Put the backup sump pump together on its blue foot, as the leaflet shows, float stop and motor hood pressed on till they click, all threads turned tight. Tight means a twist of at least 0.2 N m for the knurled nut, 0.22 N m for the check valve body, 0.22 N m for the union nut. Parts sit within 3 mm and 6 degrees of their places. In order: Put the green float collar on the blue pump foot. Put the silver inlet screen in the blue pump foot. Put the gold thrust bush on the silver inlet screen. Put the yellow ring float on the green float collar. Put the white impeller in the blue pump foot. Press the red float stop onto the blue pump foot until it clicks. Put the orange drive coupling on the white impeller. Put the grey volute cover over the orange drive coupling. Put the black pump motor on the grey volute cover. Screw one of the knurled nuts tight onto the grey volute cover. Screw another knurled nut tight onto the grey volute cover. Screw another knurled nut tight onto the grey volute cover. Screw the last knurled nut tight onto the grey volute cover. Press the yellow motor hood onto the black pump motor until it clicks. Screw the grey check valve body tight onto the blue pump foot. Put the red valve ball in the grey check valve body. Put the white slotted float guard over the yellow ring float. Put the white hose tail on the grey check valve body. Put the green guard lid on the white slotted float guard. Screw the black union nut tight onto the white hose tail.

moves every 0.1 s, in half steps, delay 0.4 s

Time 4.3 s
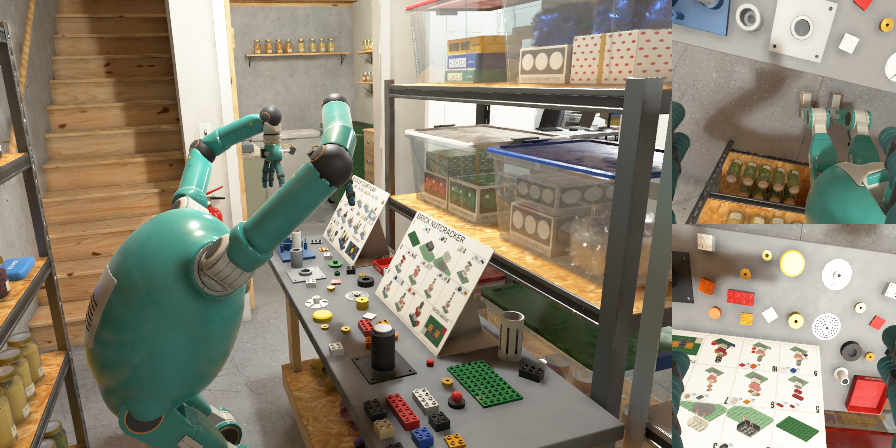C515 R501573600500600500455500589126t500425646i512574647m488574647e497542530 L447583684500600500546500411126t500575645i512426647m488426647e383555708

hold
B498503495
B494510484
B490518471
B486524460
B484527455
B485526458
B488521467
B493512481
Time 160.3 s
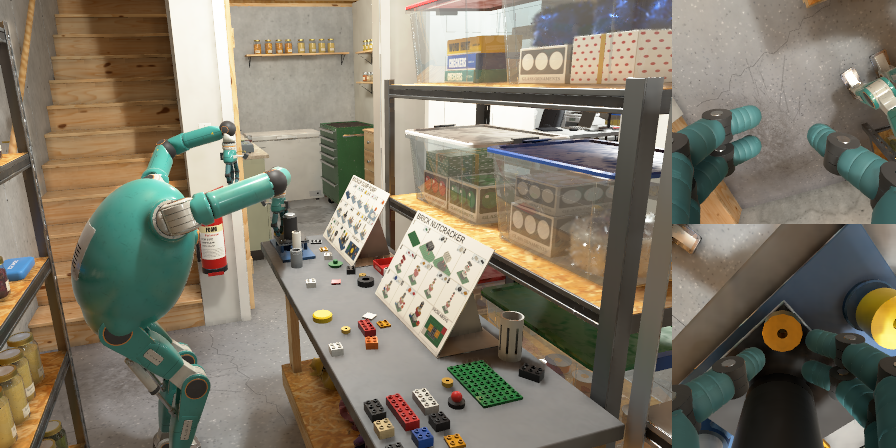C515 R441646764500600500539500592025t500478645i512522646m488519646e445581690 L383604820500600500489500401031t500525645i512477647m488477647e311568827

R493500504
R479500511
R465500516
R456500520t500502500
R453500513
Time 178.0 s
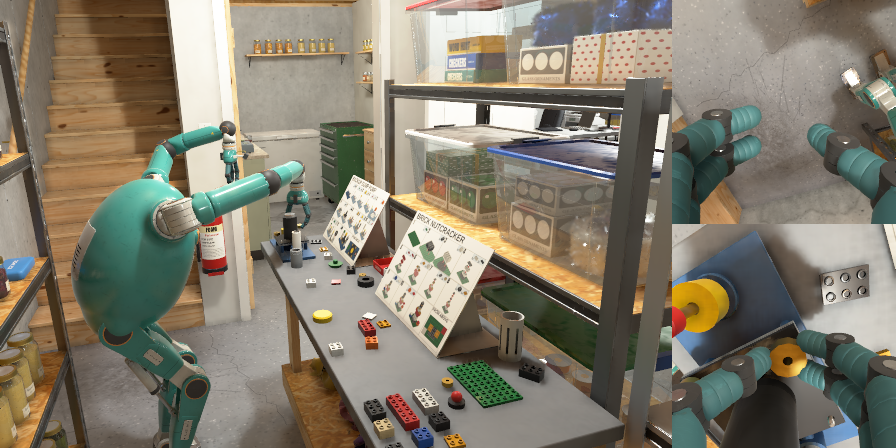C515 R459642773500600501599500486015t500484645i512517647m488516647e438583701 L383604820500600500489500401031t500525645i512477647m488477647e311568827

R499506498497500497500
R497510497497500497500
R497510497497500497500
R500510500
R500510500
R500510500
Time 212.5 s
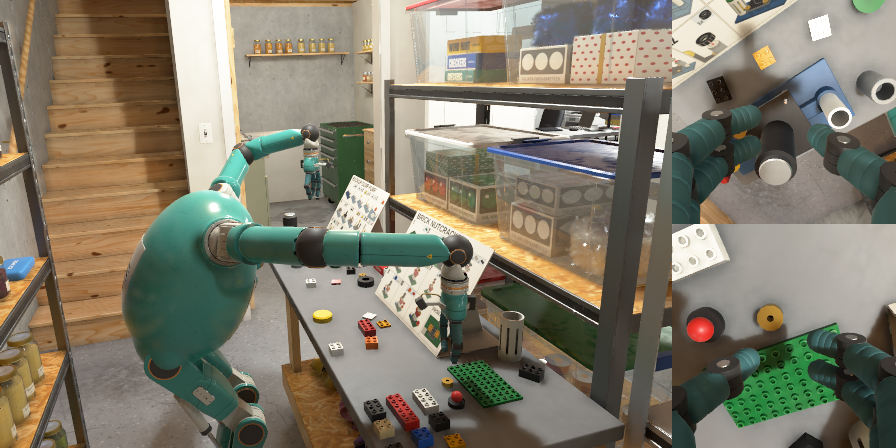C515 R561645512499600499501501600032t500475645i512524647m488524646e488585524 L475604747500600500468500405031t500525645i512477647m488477647e407568769

R498512493500474500500
R497510495500478498500
R497508497500482498500
R499506498500488500500
hold
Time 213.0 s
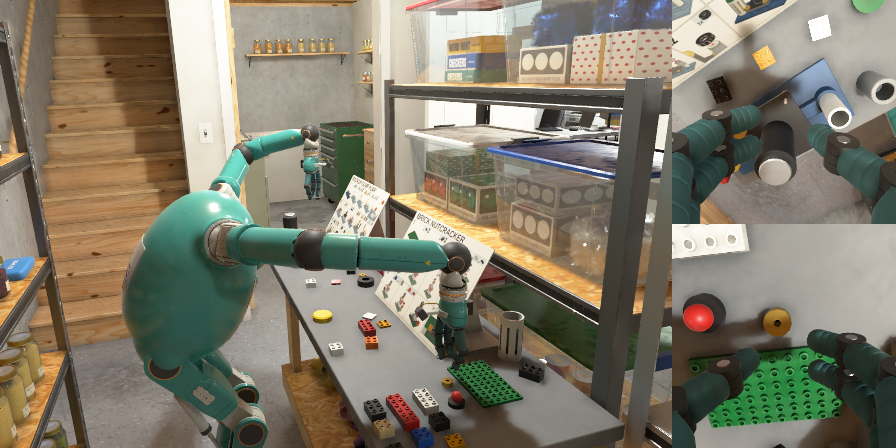C515 R560648510500600499475500597032t500475645i512524647m488524646e487586523 L475604747500600500468500405031t500525645i512477647m488477647e407568769

hold
hold
hold
R495508495
R492516492
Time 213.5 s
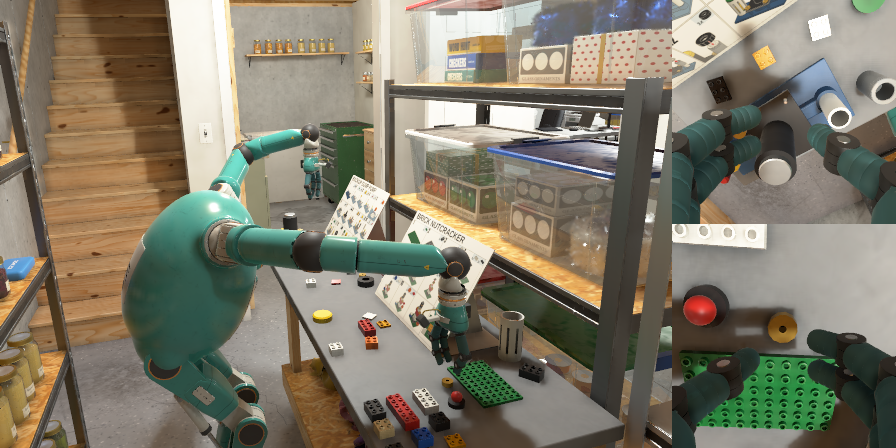C515 R560650509500600500462500592032t500475645i512524647m488524646e486587523 L475604747500600500468500405031t500525645i512477647m488477647e407568769

R492526492502500500500
R497534497
R500534500
R500528500
R500520500
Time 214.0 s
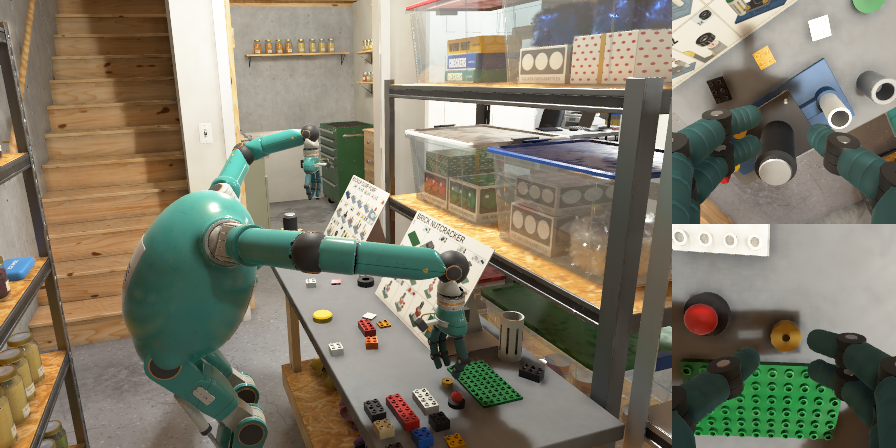C515 R558653508500600500462500593032t500475645i512524647m488524646e485587522 L475604747500600500468500405031t500525645i512477647m488477647e407568769

R500514500
hold
hold
hold
Rt500504500i500495500m500496500
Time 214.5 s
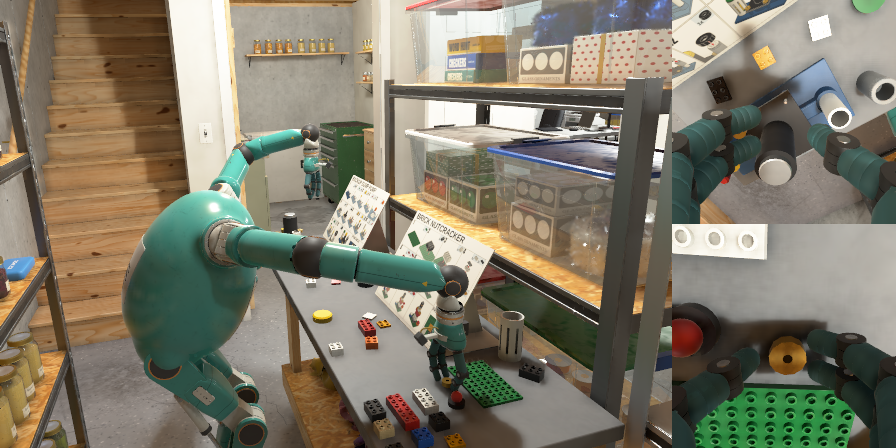C515 R558660508500600500462500592032t500475645i512524647m488524646e486590522 L475604747500600500468500405031t500525645i512477647m488477647e407568769

R500500500
Rt500504500i500495500m500496500
Rt500504500i500494499m500496500
Rt500504501i500495500m500496501
Rt500504500i500495500m500496500
Rt500505500i500495500m500495500
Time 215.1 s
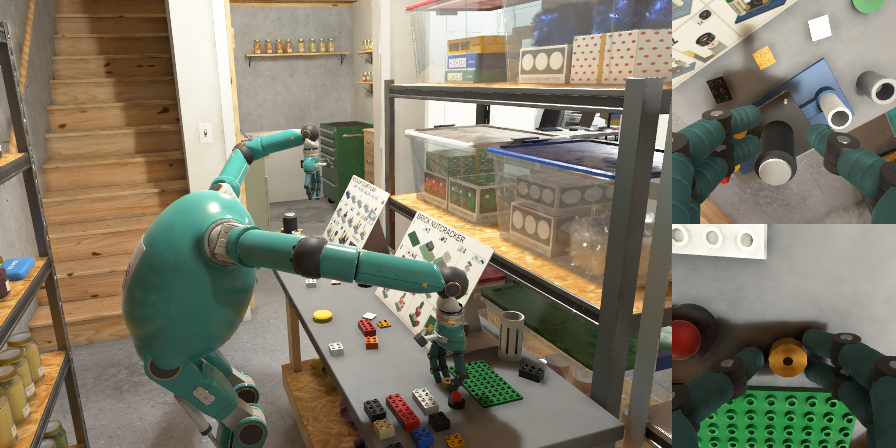C515 R558661508500600500462500592025t500478645i512520647m488521646e486590522 L475604747500600500468500405031t500525645i512477647m488477647e407568769

Rt500502499i500499499m500499499
Rt500505498i500497498m500497498
Rt500508497i500494498m500494498
Rt500509497i500493498m500493498
Ri500493498
R500492502
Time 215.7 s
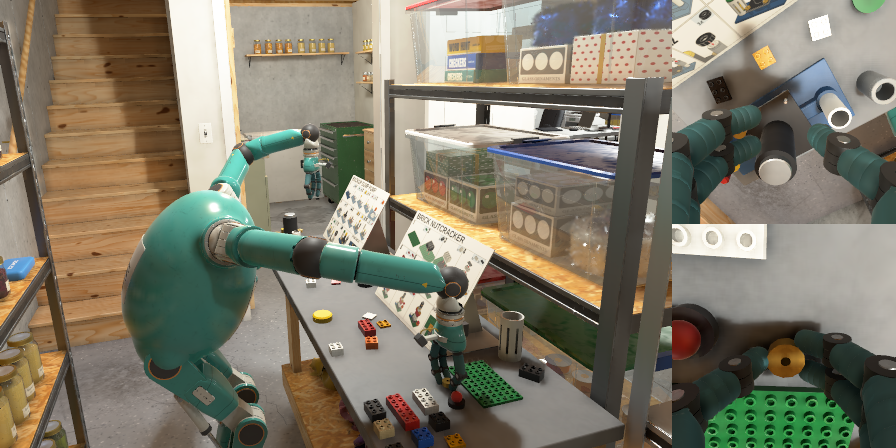C515 R558660508500600500462500592017t500482646i512515647m488517647e486590522 L475604747500600500468500405031t500525645i512477647m488477647e407568769

R500476502
R492460515500498500500
R480450538500492500500
R467454564500486500500
R457468582500484500500
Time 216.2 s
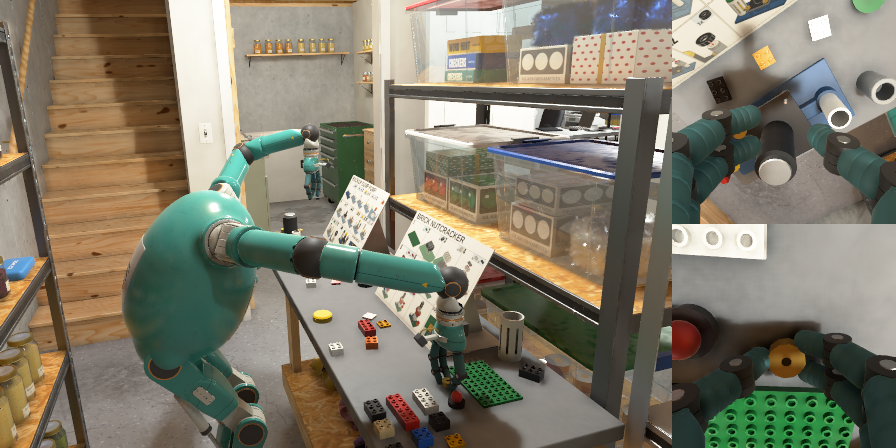C515 R558660508500600500462500592016t500483645i512515647m488516646e486590522 L475604747500600500468500405031t500525645i512477647m488477647e407568769

R452482593502484500500
R451488597502484500500
R451492597501484502500
R451492597501484502500
R451490595501484502500
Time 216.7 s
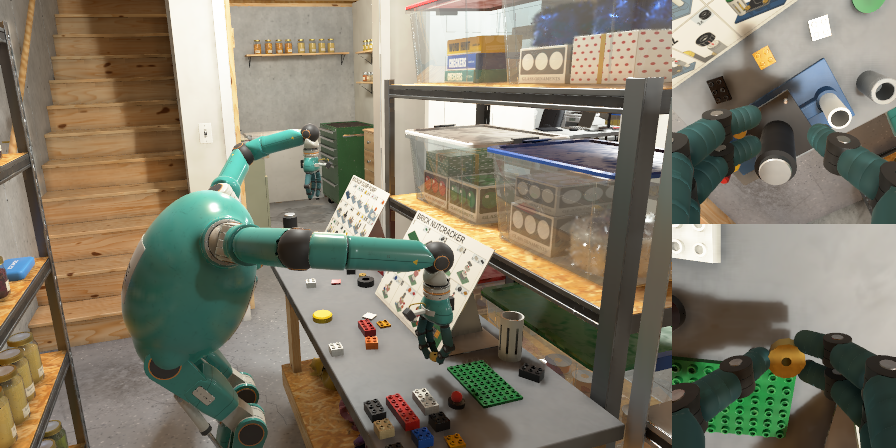C515 R552649520500600500454501589016t500483645i512515647m488516646e477583517 L475604747500600500468500405031t500525645i512477647m488477647e407567769

R451490595502484500500
R451492595502484500500
R451492595501484502500
R451490597501484502500e521498514
R451490595500484502500e529496518
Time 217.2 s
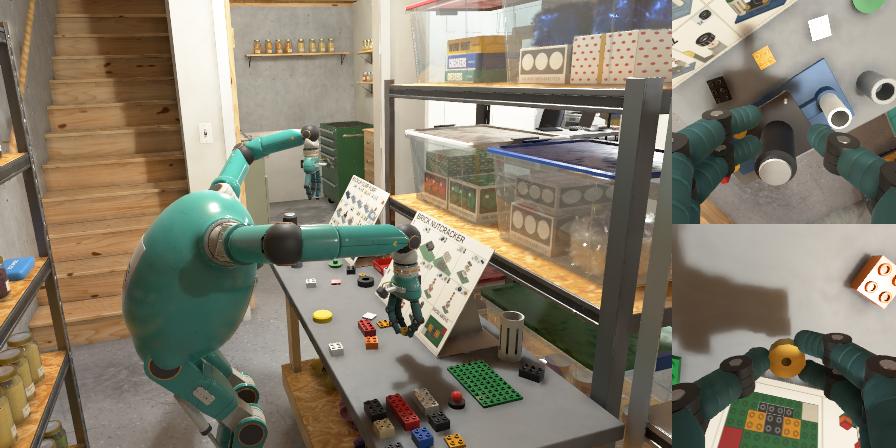C515 R538646546500600500441500581016t500483645i512515647m488516646e472579514 L475604747500600500468500405031t500525645i512477647m488477647e407568769

R451490595500484500500
R451492595502484500500
R452490593501484502500
R452490593500484502500
R453490595500484500500e559500554
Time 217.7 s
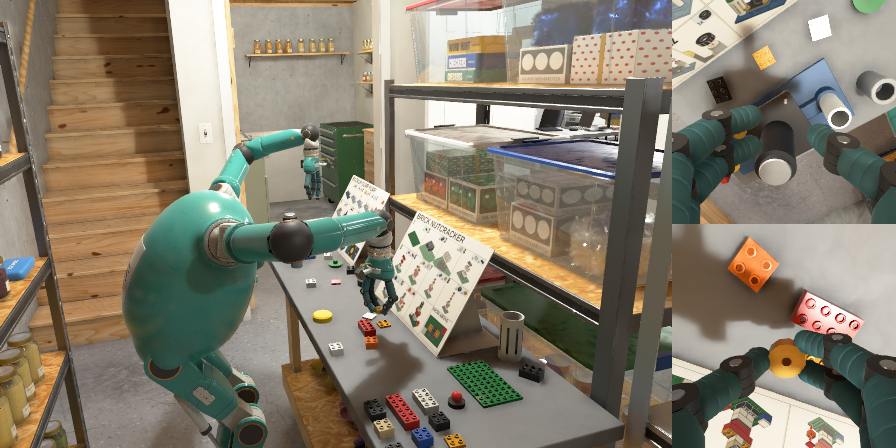C515 R525644573500600500430500571016t500483645i512515647m488516646e476579517 L475604747500600500468500405031t500525645i512477647m488477647e407567769

R453490595500484500500
R451488595501484502500
R452490593501484502500
R452490593500484500500e554492588
R452488593500484500500
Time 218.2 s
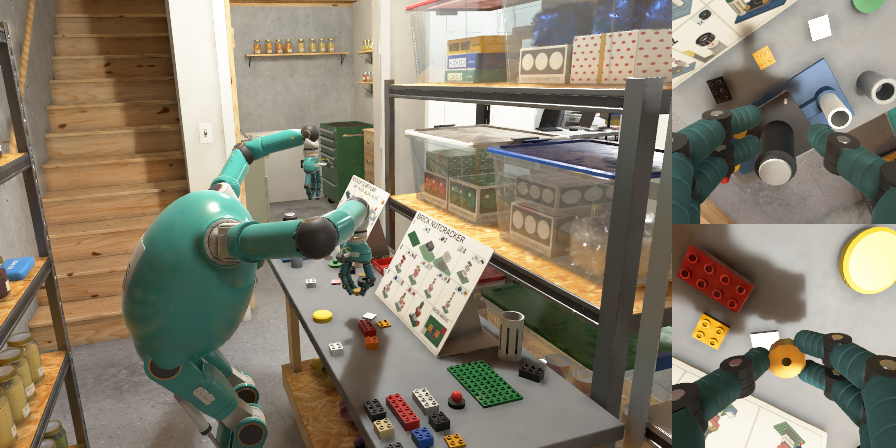C515 R511641599500600500420501560016t500483645i512515647m488516646e489580528 L475604747500600500468500405031t500525645i512477647m488477647e407567769

R454488593500484500500
R454490593500484500500
R453490595502484500500
R451488595502484500500e518490610
R451488595500484500500e509488612
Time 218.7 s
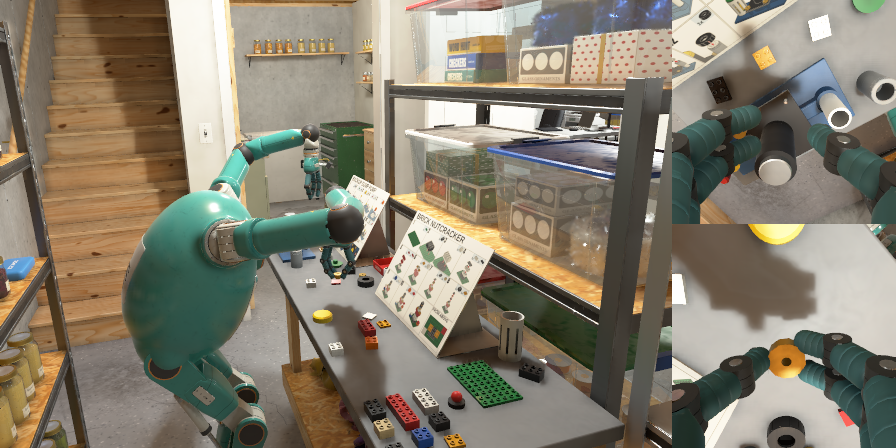C515 R498638625500600500412500547016t500483645i512515647m488516646e505579551 L475604747500600500468500405031t500525645i512477647m488477647e407568769

R453490595500484500500e501490612
R454490593502484500500e490488607
R453488595502484500500
R455492588500486500500i500492497
R462488577502488499500
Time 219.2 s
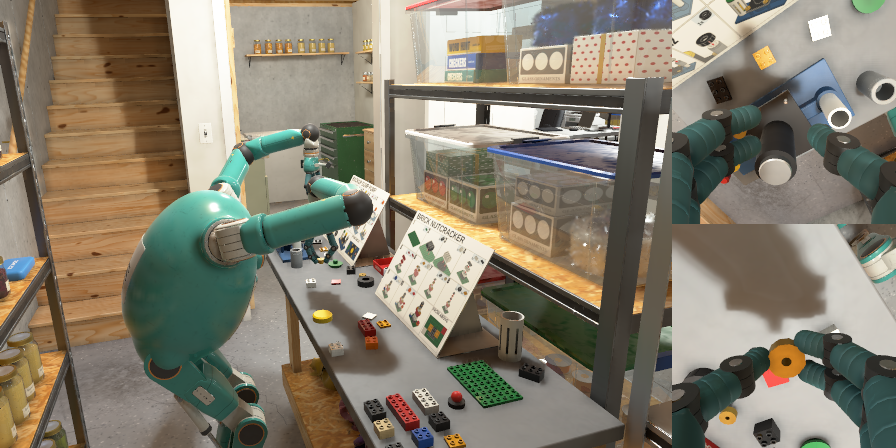C515 R484635651500600500406500533016t500483645i512515647m488516646e511577582 L475604747500600500468500405031t500525645i512477647m488477647e407568769

R471494559502490500500
R479496542
R487496526
hold
hold
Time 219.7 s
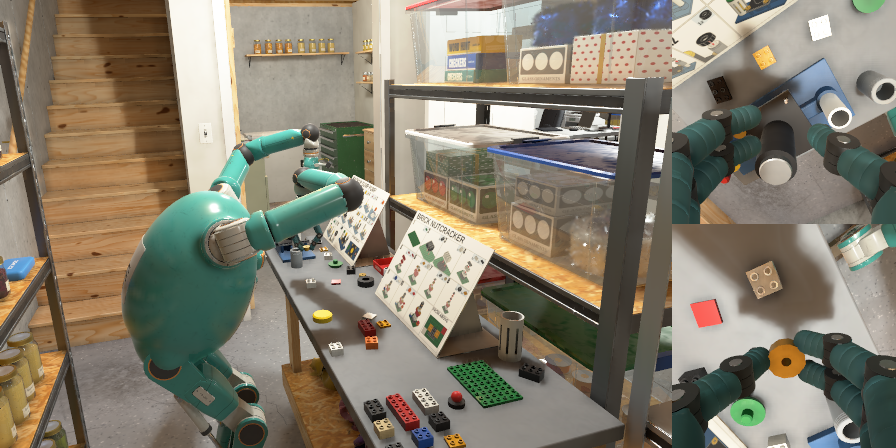C515 R472633675500600499402500519016t500483645i512515646m488516646e506575609 L475604747500600500468500405031t500525645i512477647m488477647e407568769

hold
B500502502
B501508509
B501515519
B501522527
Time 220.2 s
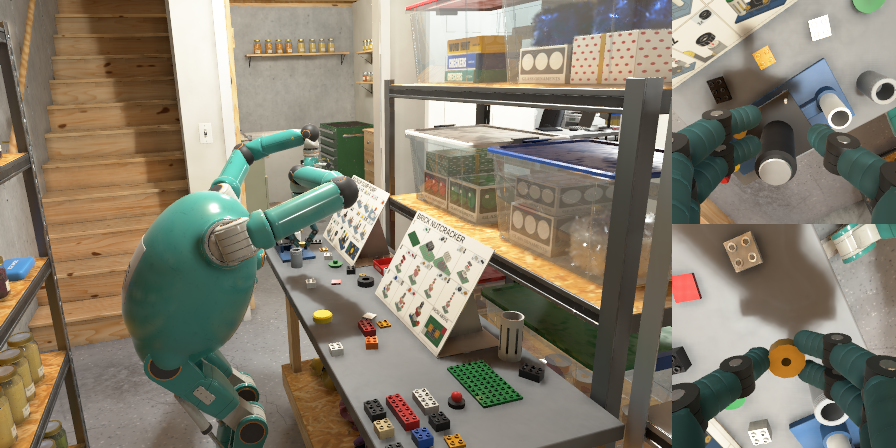C515 R469632681500600500401500517016t500483645i512515646m488516646e503575615 L475604747500600500468500405031t500525645i512477647m488477647e407568769

B502528533
B502531537
B502531539
B502530537
B501526532
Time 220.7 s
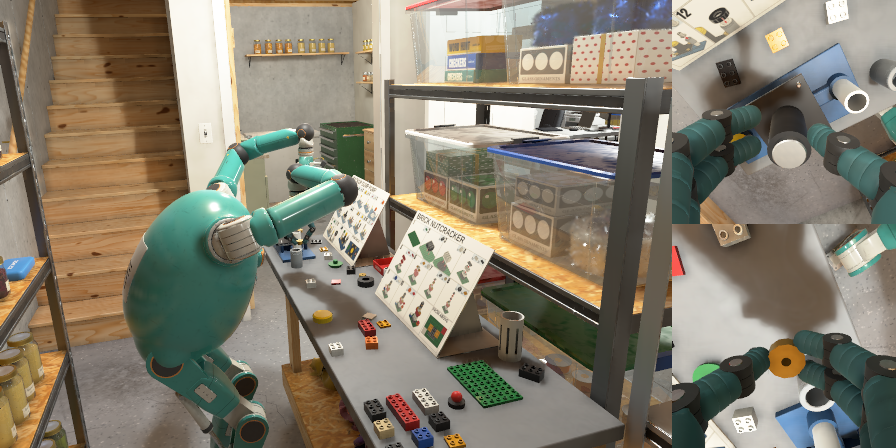C515 R465632690500600500401500512016t500483645i512515646m488516646e503575626 L468604756500600500473500404031t500525645i512477647m488477647e398568775

B501520524
B501513516
R503500497
hold
hold
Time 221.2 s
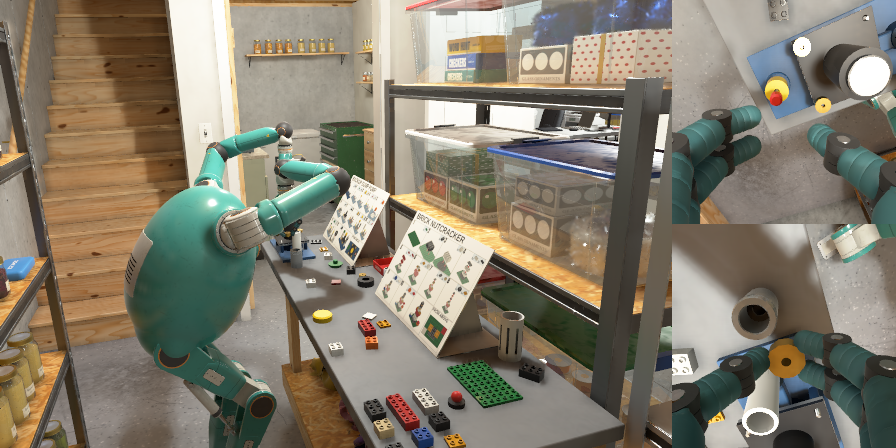C515 R452632716500600500400500498016t500483645i512515646m488516646e498575657 L445604782500600500486500401031t500525645i512477647m488477647e374568790

hold
hold
hold
hold
hold
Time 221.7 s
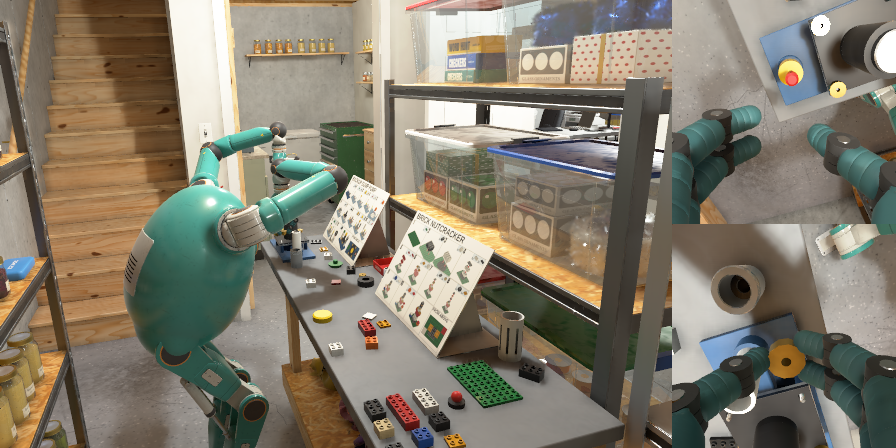C515 R449632720500600500400500496016t500483645i512515646m488516646e497575663 L441604785500600500489500401031t500525645i512477647m488477647e369568792

R497486512
R493474529
R487482552
R484502572
R482522578
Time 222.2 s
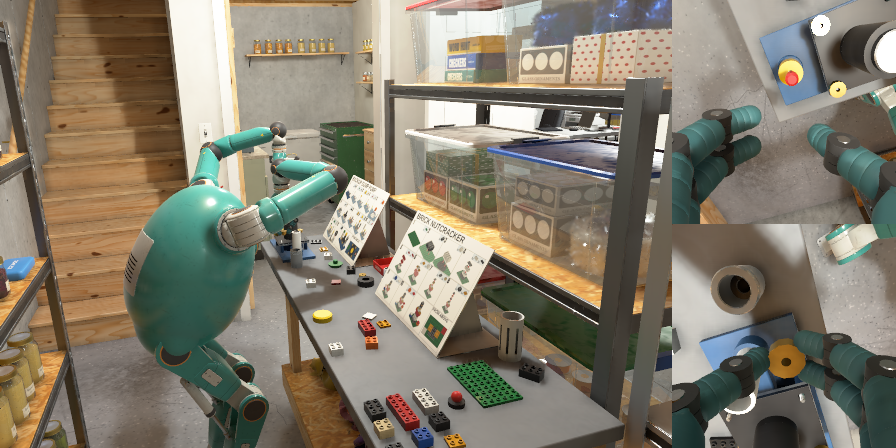C515 R449632720500600500400500496016t500483645i512515646m488516646e497575663 L441604786500600500489500401031t500525645i512477647m488477647e369568792

R484536570502500499500
R490548549e471522532
R496552526
R498542510
R499530504
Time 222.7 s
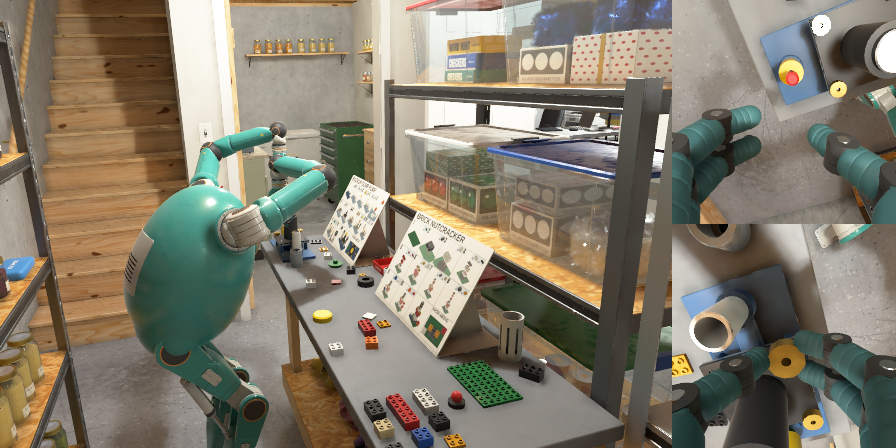C515 R445632737500600499400500496016t500483645i512515646m488516646e487576674 L441604786500600500489500401031t500525645i512477647m488477647e369568793

R500514500
hold
hold
R500500500
hold
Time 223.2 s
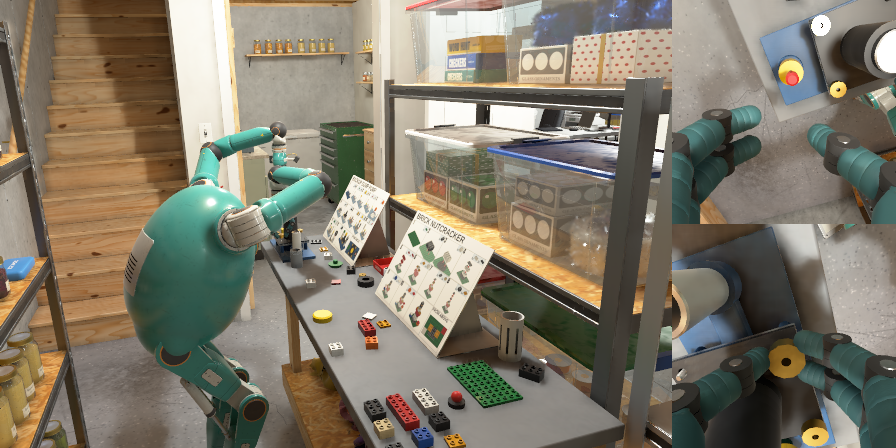C515 R444642742500600500400500496016t500483645i512515646m488516646e483582679 L441604786500600500489500401031t500525645i512477647m488477647e369568792

R501504502
R500508506501500502500
R500510506
R501508502
R500508500
R500510500
R500510500
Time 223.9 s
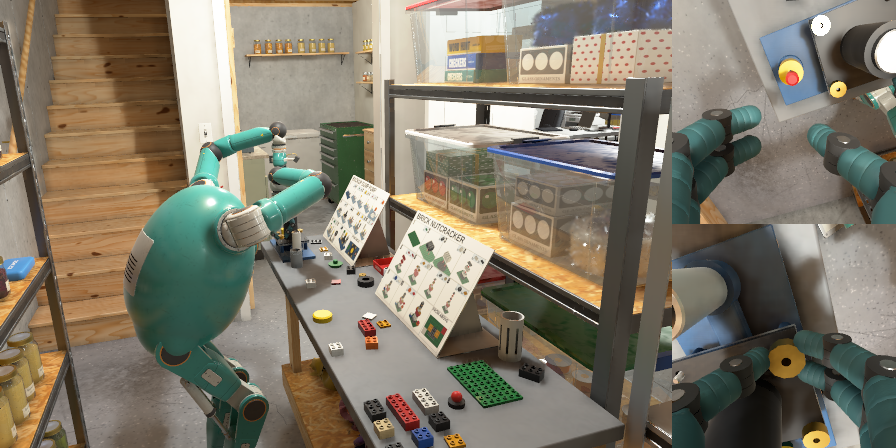C515 R444643743499600501400499496016t500483645i512515646m488516646e484583679 L441604786500600500489500401031t500525645i512477647m488477647e369568792

R500508500
R500506500
R500500500
Rm500495499
hold
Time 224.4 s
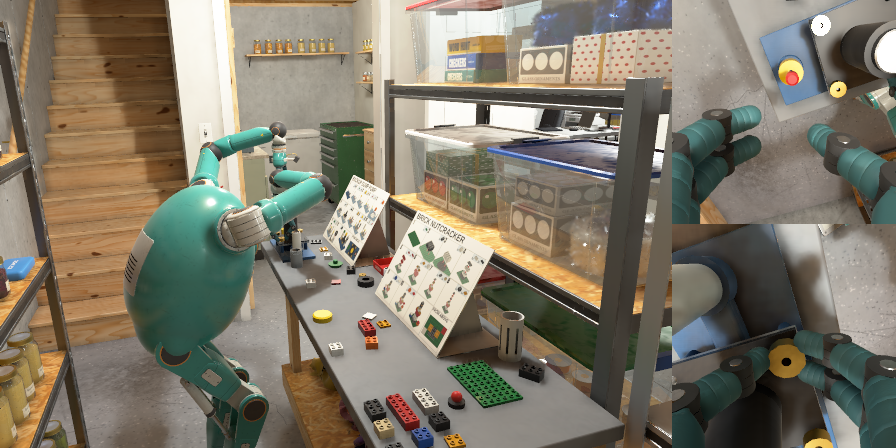C515 R444646743499600501400499496015t500483645i512515646m488516646e484585679 L441604786500600500489500401031t500525645i512477647m488477647e369568792

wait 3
Rt500505498i500495498m500497499
Rt500501500i500499500m500499500
Rt500499500i500501500m500501500
Rt500497500i500503500m500503500
Rt500496500i500504500m500504500
hold
hold
Ri500502500
hold
R498502501500500498500
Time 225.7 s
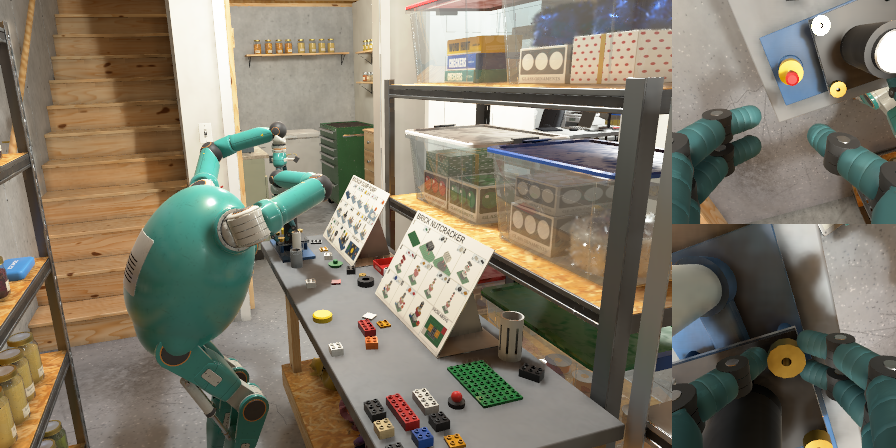C515 R444646743499600501400499496021t500480646i512517647m488519647e484585679 L441604786500600500489500401031t500525645i512477647m488477647e369568793

R501502494i500501500
R512502478499500498500
R520500478
R516500504
R507500529
R504500542m500492498
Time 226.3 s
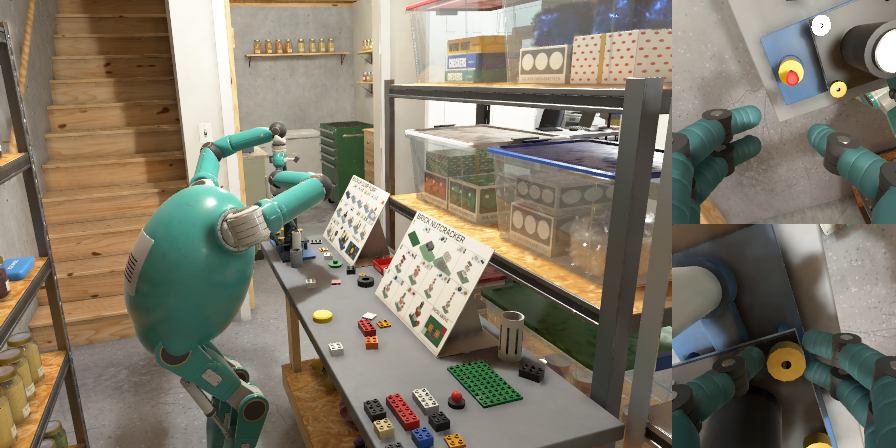C515 R444646742500600501400500496026t500478646i512521647m488521647e484585679 L441604786500600500489500401031t500525645i512477647m488477647e369568793

R494500540m500491498
R475500525i500494499m500496499
R467500502i500492498m500499500
R477500478i500497499m500501500
R493500463e524488479
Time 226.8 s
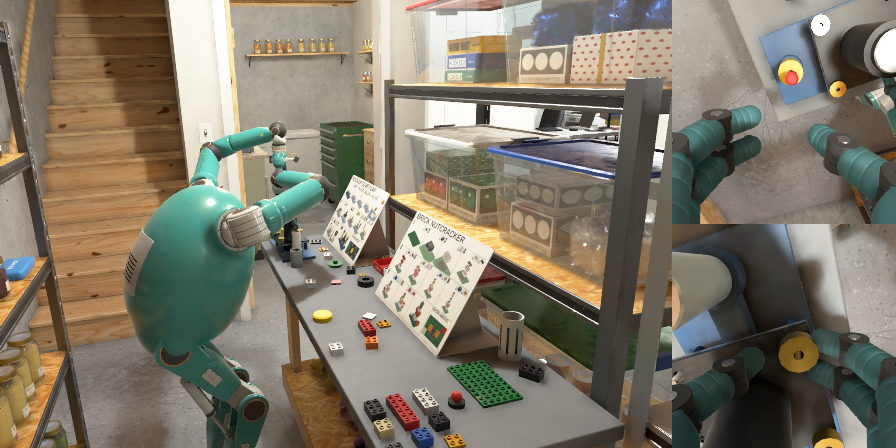C515 R445646745500600500400500496029t500478646i512527648m488522647e483586680 L441604785500600500489500401031t500525645i512477647m488477647e369568792

R499500454i500501500
R506500460t500505498m500501500
R524500479t500506498
R536500503t500503499
R525500525t500501500
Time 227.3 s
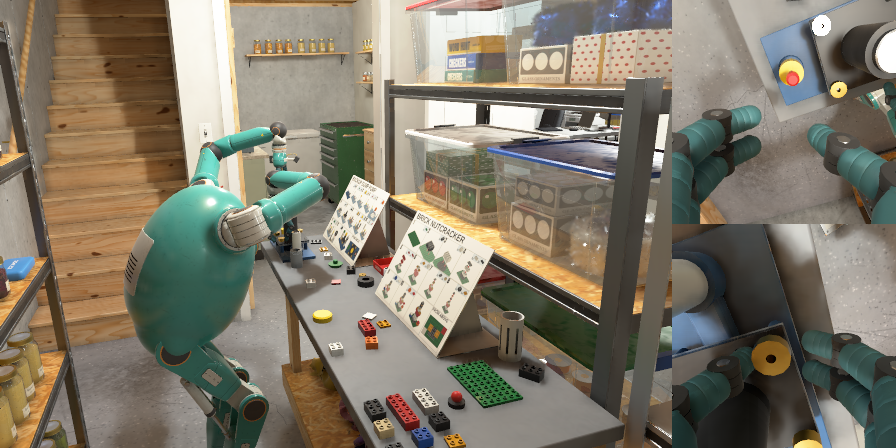C515 R441646742501600501400501496030t500473647i512520646m488520646e482585681 L441604786500600500489500401031t500525645i512477647m488477647e369568793

R511500540t500500501
R503500544m500492499
R494500540t500499500i500499500m500492498
R476500523i500494499m500496499
R465500499i500492499m500499500
